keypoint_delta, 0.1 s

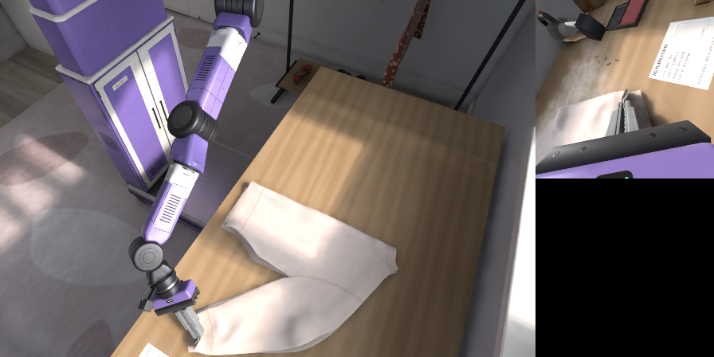R -187 977 189, 41 74 -53, -91 39 -16, 4. Camera 1016, 0 82 57, 100 0 0

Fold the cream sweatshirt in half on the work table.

R499500500514497505484508500
